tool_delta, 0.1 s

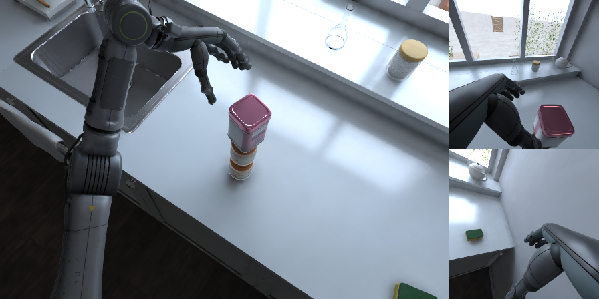R 385 529 -241, 0 100 0, 98 0 20, 114, tips 18 -13 147, 25 124 148, 5 125 149, -15 125 145, -33 123 122. L 21 570 471, 48 79 -38, -61 -1 -79, 106, tips 18 6 148, 25 -117 149, 5 -118 149, -15 -117 145, -32 -114 127. Camera 923, 2 89 46, 100 -2 0

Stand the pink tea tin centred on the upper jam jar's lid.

R500500500 L492493472508500490500t500500500i500500500m500500500r500500500l499496498
